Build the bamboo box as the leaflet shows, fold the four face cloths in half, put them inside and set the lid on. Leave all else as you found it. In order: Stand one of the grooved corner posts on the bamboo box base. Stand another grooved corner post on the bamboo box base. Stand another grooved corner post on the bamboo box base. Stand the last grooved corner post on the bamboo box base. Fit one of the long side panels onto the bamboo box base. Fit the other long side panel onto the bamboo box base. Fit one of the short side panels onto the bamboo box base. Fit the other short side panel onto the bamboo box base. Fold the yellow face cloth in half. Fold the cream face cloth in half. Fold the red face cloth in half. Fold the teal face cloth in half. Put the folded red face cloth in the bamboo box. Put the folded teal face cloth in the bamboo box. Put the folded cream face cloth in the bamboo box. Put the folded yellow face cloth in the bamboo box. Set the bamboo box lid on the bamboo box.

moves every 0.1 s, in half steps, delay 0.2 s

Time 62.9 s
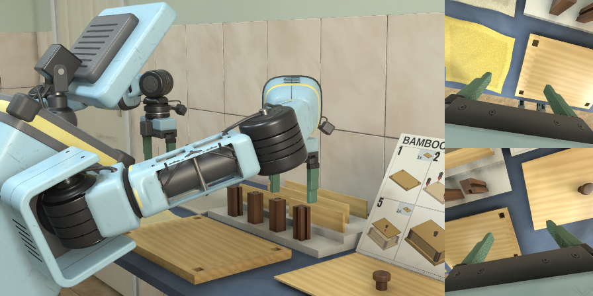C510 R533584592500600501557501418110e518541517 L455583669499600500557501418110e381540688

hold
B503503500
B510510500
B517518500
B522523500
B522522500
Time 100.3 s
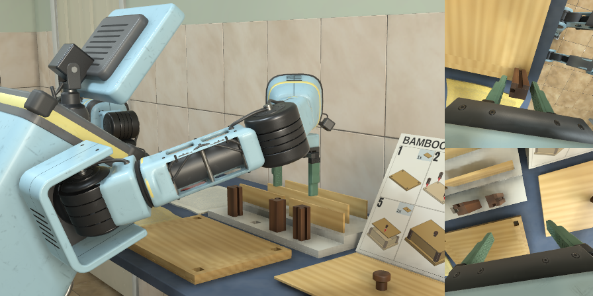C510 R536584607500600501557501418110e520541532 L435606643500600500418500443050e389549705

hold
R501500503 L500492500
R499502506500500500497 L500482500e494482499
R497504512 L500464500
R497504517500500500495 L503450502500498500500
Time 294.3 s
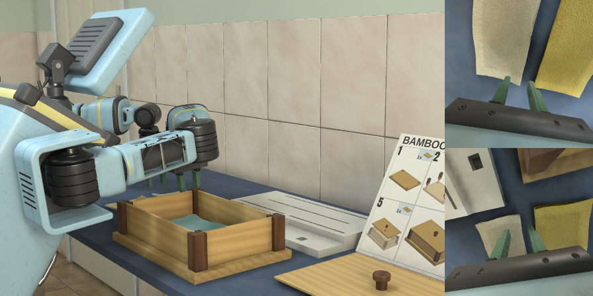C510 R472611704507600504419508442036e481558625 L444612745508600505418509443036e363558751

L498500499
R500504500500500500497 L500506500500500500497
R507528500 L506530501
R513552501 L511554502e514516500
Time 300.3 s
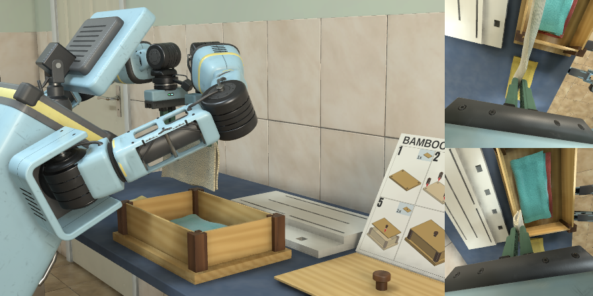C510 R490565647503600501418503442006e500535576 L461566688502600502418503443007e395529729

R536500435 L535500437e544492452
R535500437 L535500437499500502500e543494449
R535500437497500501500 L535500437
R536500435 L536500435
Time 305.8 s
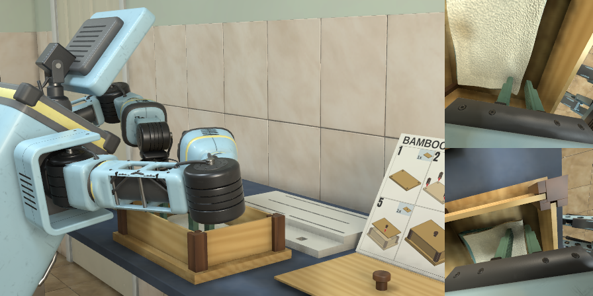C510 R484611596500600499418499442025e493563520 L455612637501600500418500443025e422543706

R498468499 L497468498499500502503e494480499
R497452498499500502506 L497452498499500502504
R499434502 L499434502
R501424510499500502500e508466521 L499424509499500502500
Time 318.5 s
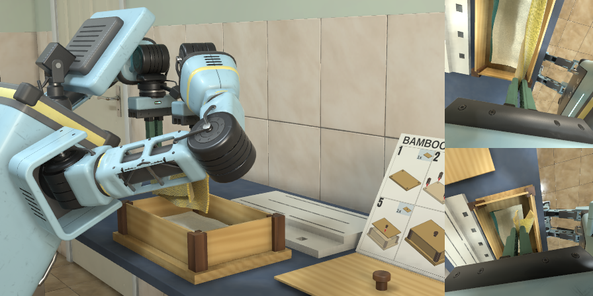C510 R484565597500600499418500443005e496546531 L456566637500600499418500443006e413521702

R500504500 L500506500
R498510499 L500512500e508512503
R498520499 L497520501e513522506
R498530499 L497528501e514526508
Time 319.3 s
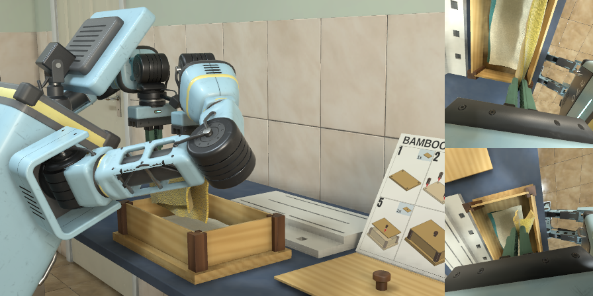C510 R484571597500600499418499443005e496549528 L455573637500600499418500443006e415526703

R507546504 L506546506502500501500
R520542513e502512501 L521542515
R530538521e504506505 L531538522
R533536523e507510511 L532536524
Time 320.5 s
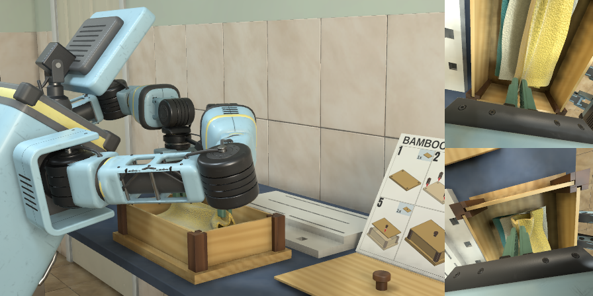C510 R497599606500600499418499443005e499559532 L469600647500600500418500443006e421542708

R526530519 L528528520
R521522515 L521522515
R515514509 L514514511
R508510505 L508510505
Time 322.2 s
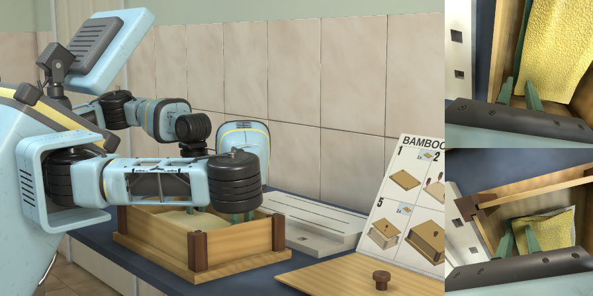C510 R506609613500600499418499443025e502563537 L478610654500600500418500442026e423548707

R500492500 L500496500
R502484501500500500503 L500490500
R503470502500500500503 L502482501
R503454502500500500504e501478503 L503472502500500500503
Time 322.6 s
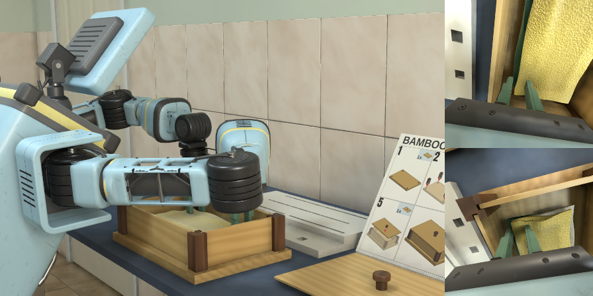C510 R506607613500600499418499443026e502563537 L478609654500600500418500442026e423548707

R504436500e501468506 L503460502
R508426495500500500505 L502454501500500500505
R526444476 L501450503
R546470456500498500504 L498450503500500500504
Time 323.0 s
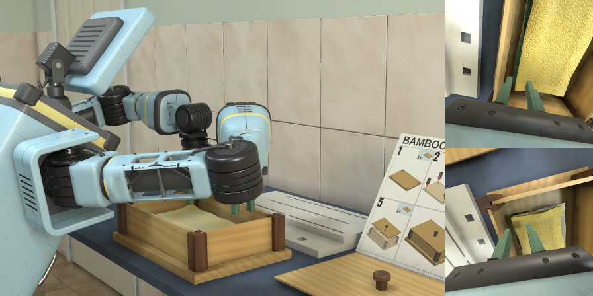C510 R507596613500600499418500443037e502559538 L479602654500600500418500442031e422545707

R558488444 L489456507
R560496441500500500504 L477464514
R560500441 L466476524e474482531
R562500442500500500504 L460484527500500500505e467482538
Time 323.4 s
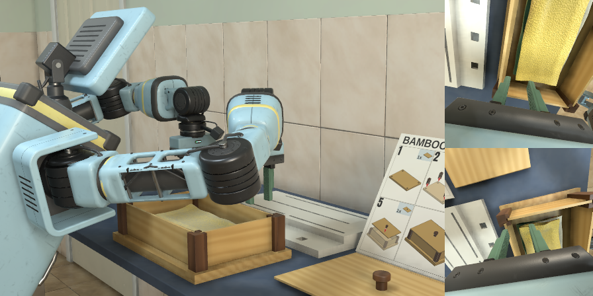C510 R517590603500600500418500442045e500557533 L477592655500600500418500442035e420540707

R560500441 L457488527e469490539
R560500441498500499504 L457490527e467490538
R560502441 L459492529
R559500443500500500504 L460490527499500502505
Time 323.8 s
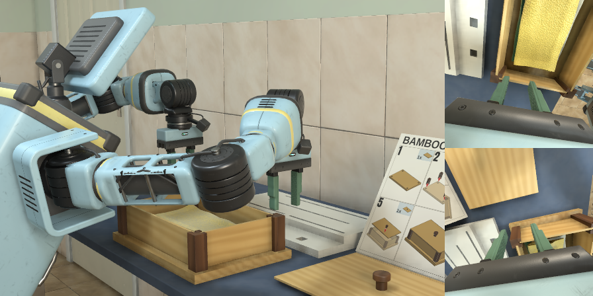C510 R531589590500600500418500442053e497559527 L468589661501600500418501442040e414537715

R560500441 L460490527
R560500441498500499505e496494495 L459490529
R560500441 L457490527
R561500444 L458490526500500500505
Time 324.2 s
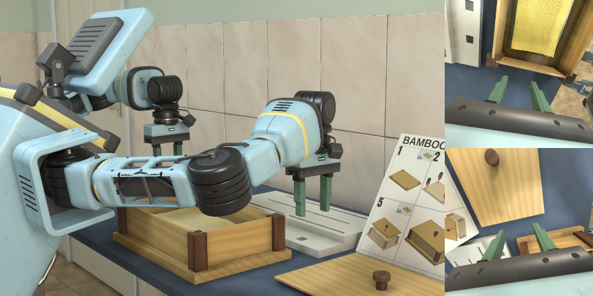C510 R544590577499600500418499442062e495560524 L459586667500600500418500442045e407536723

R561510444 L460492527
R558516444 L459490529500500500503
R557526446 L457490527
R555530449 L460490527e461494521
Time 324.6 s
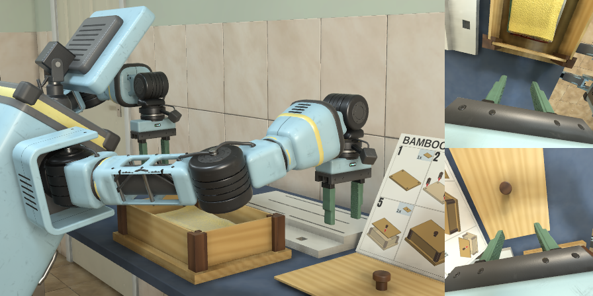C510 R557591564500600499419499442062e496559525 L450584674501600500418500442053e399535730

R548528457 L466490524
R535522466 L473492516
R525512478 L482494510
R516508486500500500500 L490498508
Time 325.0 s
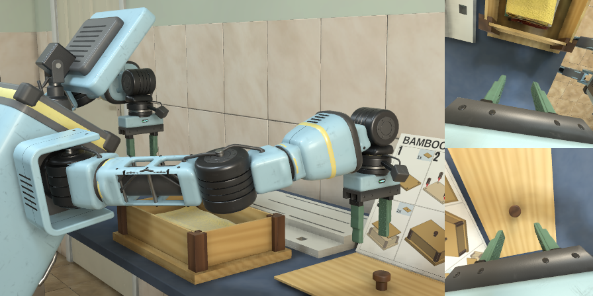C510 R568597554500600499418499442062e498560528 L442582679501600500418500442053e390534735

L495500504
hold
hold
R500500500
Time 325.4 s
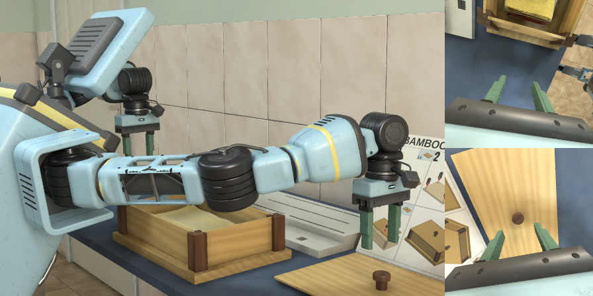C510 R571598551500600499419499442062e499560531 L440582680501600500418500442053e387534737

R503506499500500500495
R505532496e498506496
R506560494500500500492e496512491
R503572495e496522491
R501568498
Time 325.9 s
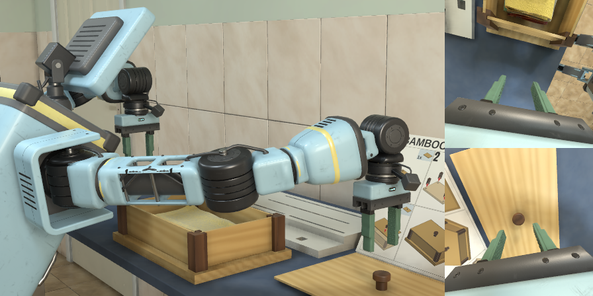C510 R572601551500600499419499442057e499561531 L440582680501600500418500442053e387534737

R500550500 L500498500
R498536499
R500520500
R501512498
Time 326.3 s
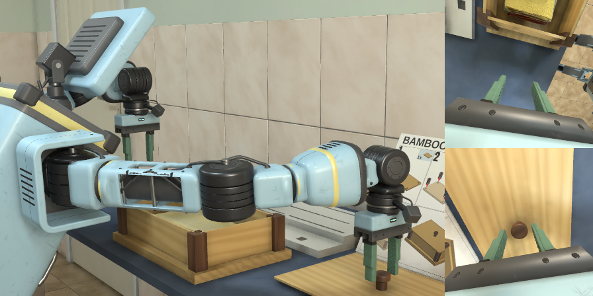C510 R572615550500600499418499442052e498565529 L440582680501600500418500442053e387534737

R500506500
hold
hold
hold
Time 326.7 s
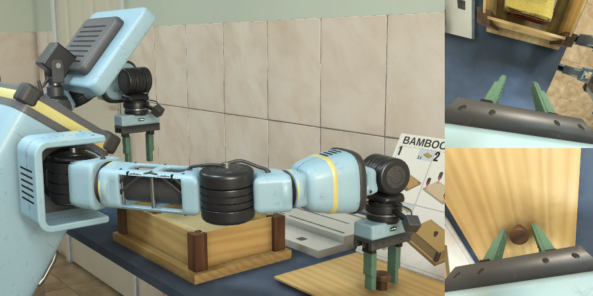C510 R572618550500600499418499442052e498566529 L440582680501600500418500442053e387534737

R500498500500500500460
R500500500500500500460
R500500500500500500460
R500500500500500500466
hold
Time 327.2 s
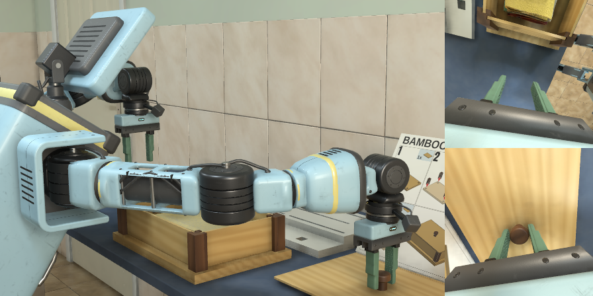C510 R572618550500600499418499442033e498566529 L440581680501600500418500442053e387534737

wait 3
R500496500
R500488500
R498476499
R496462500
R491448499
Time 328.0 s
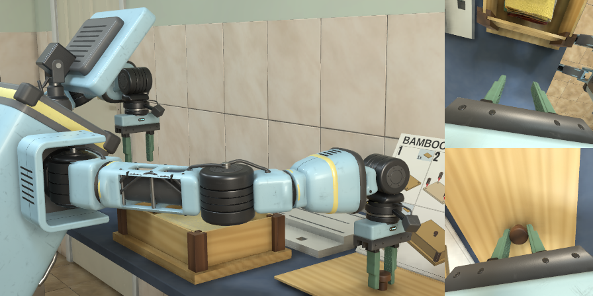C510 R572618550500600499418499442033e498566529 L440582680501600500418500442053e387534737

R487442502
R482442503
R479444503
R477442502
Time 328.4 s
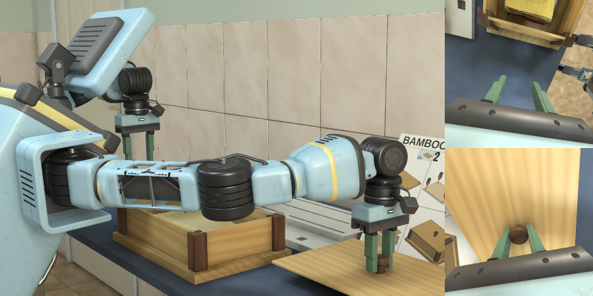C510 R570608550500600499418499442033e497563528 L440581680501600500418500442053e387534737

R476444504
R476444504
R479446503
R482454503
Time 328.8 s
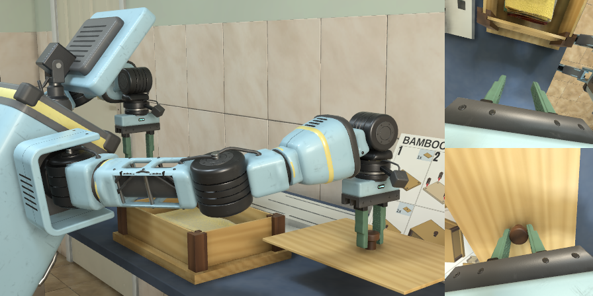C510 R565596551500600499418499442033e496560524 L440581680501600500418500442053e387534737

R486462503
R489474503
R493482503
hold
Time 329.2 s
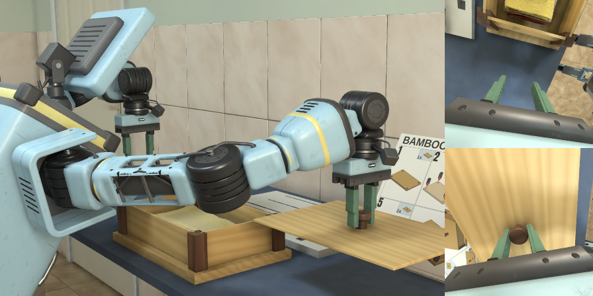C510 R561587551500600499418499442033e495558523 L440582680501600500418500442053e387534737

hold
hold
R494496506
R486496510
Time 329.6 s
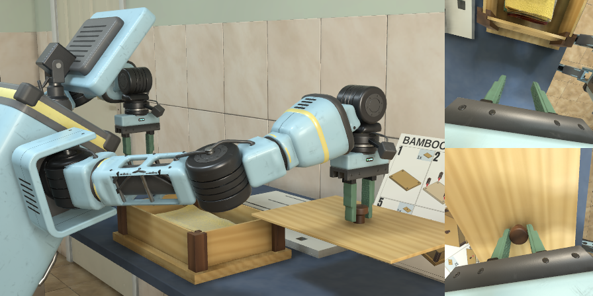C510 R561585551500600499418499442033e495557523 L440582680501600500418500442053e387534737

R476496520
R465496530
R454496540
R443496550e486500482
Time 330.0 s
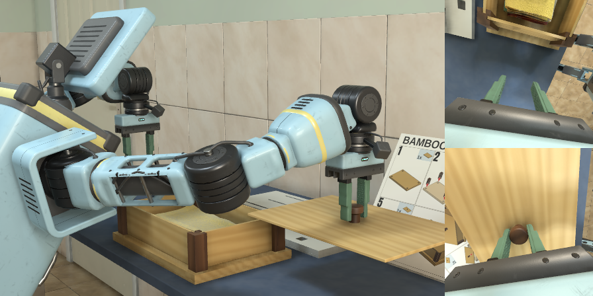C510 R558585554500600499418499442033e494558522 L440582680501600500418500442053e387534737

R438498554500500500500
R438496554
R438496554500500500500
R438498554
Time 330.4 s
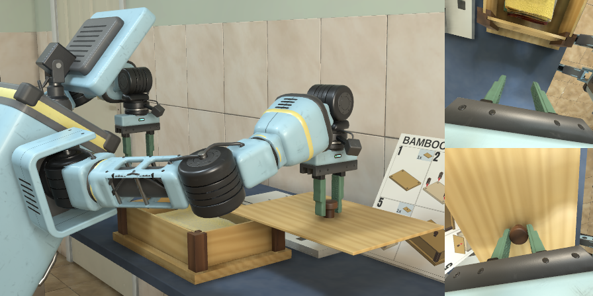C510 R546585564500600499418499442033e491559518 L440581680501600500418500442053e387534737

R440496555
R440496555
R438496554
R438496554e505490510
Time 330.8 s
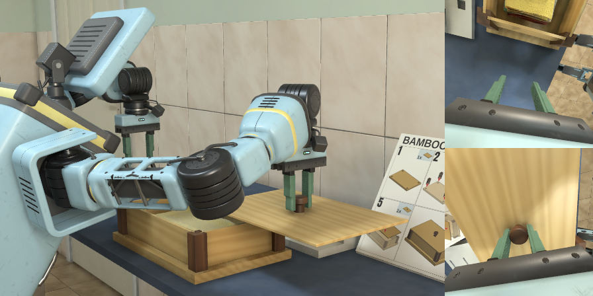C510 R533585576500600499418499443033e491559518 L440582680501600500418500442053e387534737

R439496556
R439496556
R440498555
R440496555
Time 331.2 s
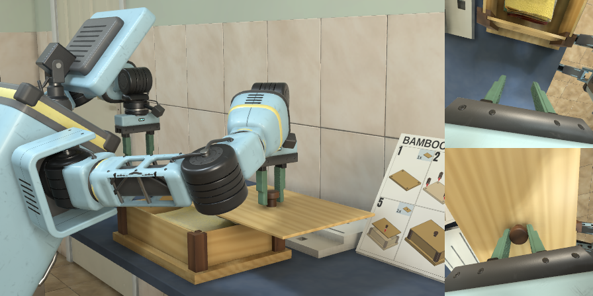C510 R520585587500600499418499443033e493558521 L440582680500600500418500442053e387534737

R440496555
R437498555500500500500e517484537
R438498554
R440496555
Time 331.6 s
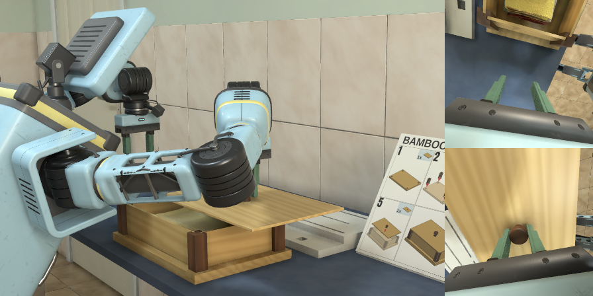C510 R506585600500600499418499443033e497556528 L440581680501600500418500442053e387534737

R440496555
R438496554
R441498553e514480558
R444502552503500499500e510480556
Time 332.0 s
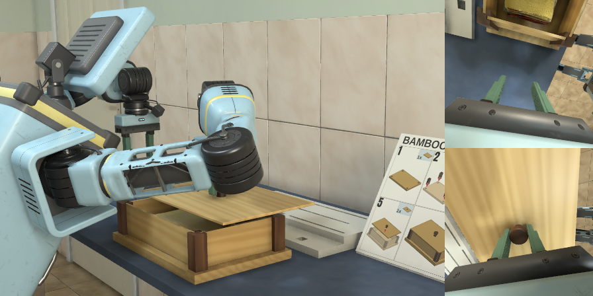C510 R493586612500600499418499443033e501553539 L440582680501600500418500442053e387534737

R458512545e509494550
R474520531e507502535
R488522516e503502518
R497514505e501504506
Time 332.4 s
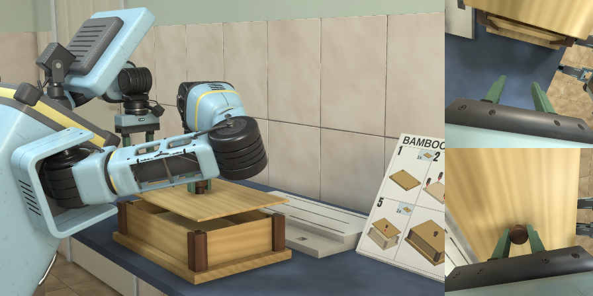C510 R481587623500600500418500443033e504550551 L440582680501600500418500442053e387534737

R500506500
hold
hold
R501498498
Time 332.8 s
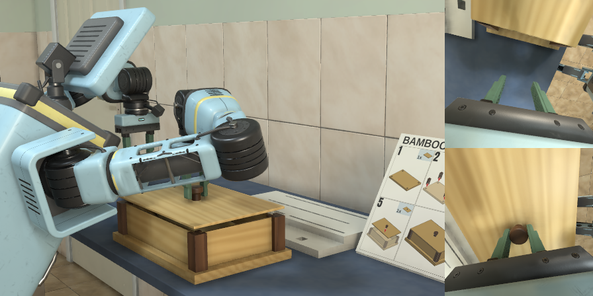C510 R480591625500600500418500443033e504551554 L440581680501600500418500442053e387534737

R501502498499498502500
R500504500
R500504500
R500504500
R498504499
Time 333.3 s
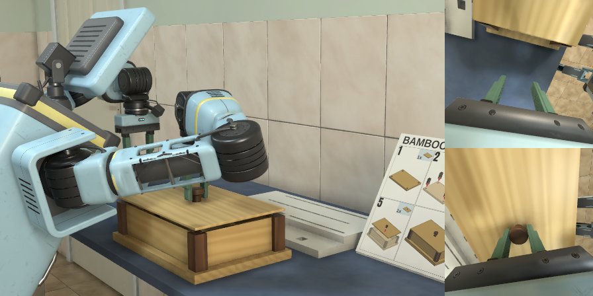C510 R480592625499600499418499442033e505552553 L440582680501600500418500442053e387534737

R500504500
R500502500
R500500500
R500500500
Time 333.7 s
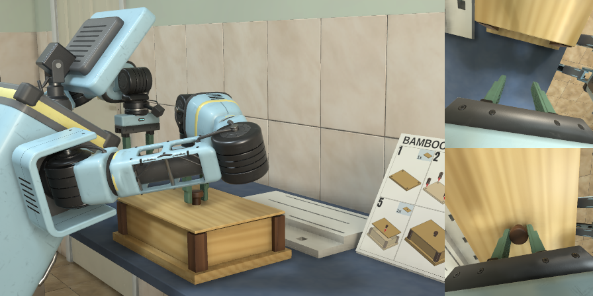C510 R480594624499600499418499442033e505553553 L440582680501600500418500442053e387534737

hold
hold
hold
R497498501
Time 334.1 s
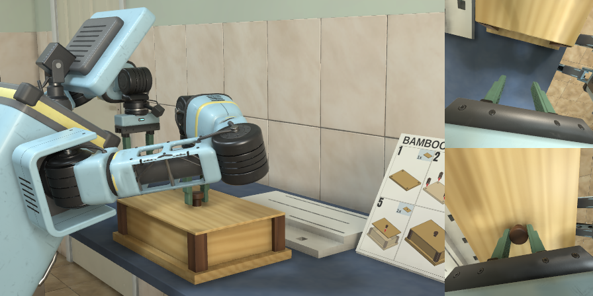C510 R480595625499600499418499442033e505553553 L440582680501600500418500442053e387534737

R497500501
R500502500
R500502500
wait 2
R500504500500500500527
R500500500
hold
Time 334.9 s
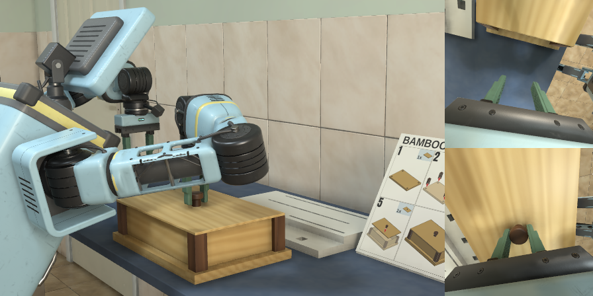C510 R480595625499600499418499442033e505553553 L440582680501600500418500442053e387534737

hold
hold
R500492500 L499500502500500500503
R500484500501500498508 L497498505500500500505
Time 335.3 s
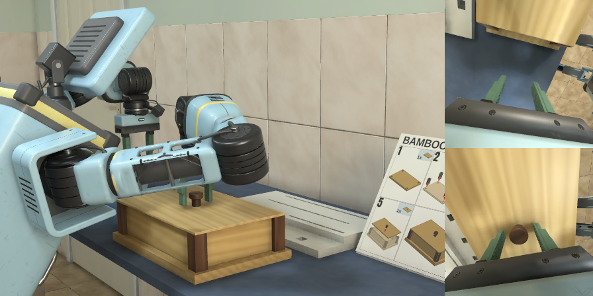C510 R480595625499600499418498442060e505553553 L440582680501600500418500442053e387534737

R500468500 L493498507
R502452501500500500517 L489498510500500500505
R506438494 L484496514
R515432483e491468485 L481496519500500500505
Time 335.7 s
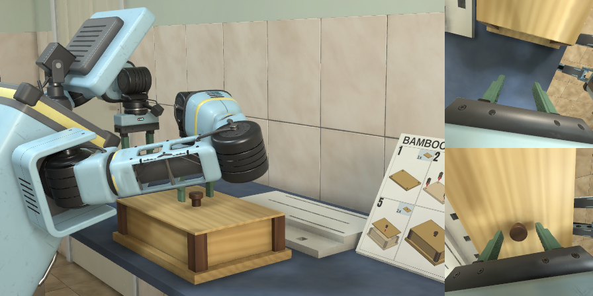C510 R480591625500600500418499442068e504552554 L439581681501600500418500442058e386535738

R530450462 L480496521
R546478444498500499505 L481496519502500501504
R556494436 L481494519
R557498434500500500503 L481494519500500500505
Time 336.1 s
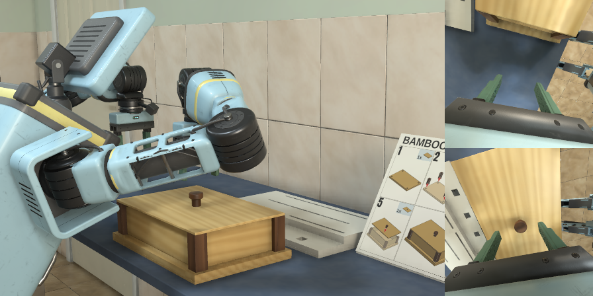C510 R483578621499600499418499442078e503546550 L435581685501600499418500442068e381535740

R554498435 L481496519e473500509
R556498433500500500503 L480496521500500500504e471498508
R554498435 L481496519
R554498435 L481496519499500502505
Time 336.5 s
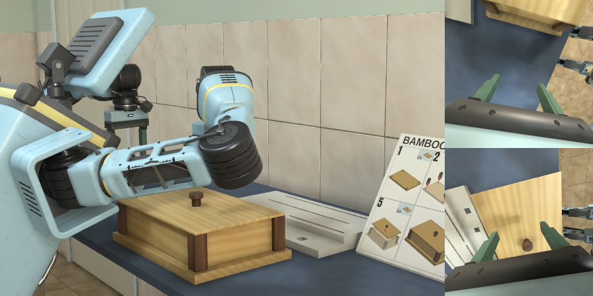C510 R495577606499600499418499442086e499551535 L431579689501600500418500442077e376536743

R554498435e477508457 L481496519
R554498435497502501505e478506460 L480496521500500500505
R554496435e477504462 L480494521
R554498435498500499503e475500464 L481494519500500500504
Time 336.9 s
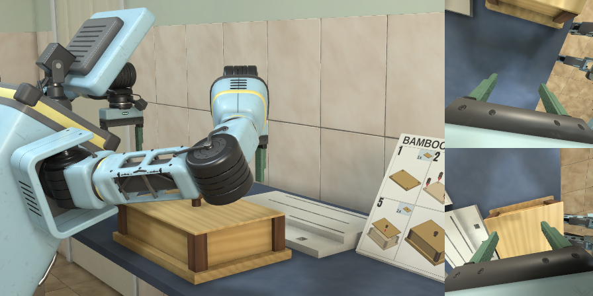C510 R507577592499600500418499442089e494555524 L427579694500600499418500442086e370537745

R557498434e474496465 L481496519
R553498437e477494472 L481496519502500501503
R545498446500500500500e484496481 L485496517
R535498458e488498485 L488496511500500500500
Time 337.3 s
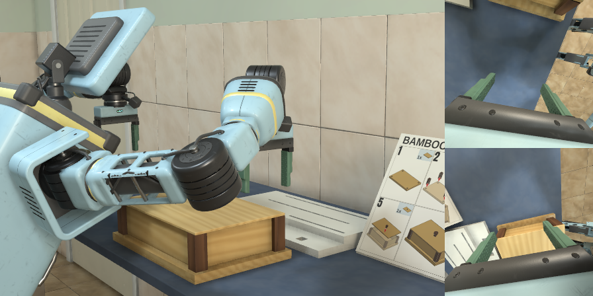C510 R520576577499600499418499442097e489555516 L423577698500600499418500442095e364538746

R524498473 L492498509
R515498483498500499503 L494500506
hold
hold
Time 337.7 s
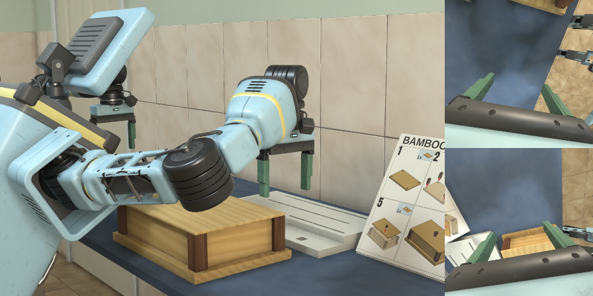C510 R528576568499600499418499442097e486554513 L420577701500600500418500442098e360539747

hold
hold
hold
hold
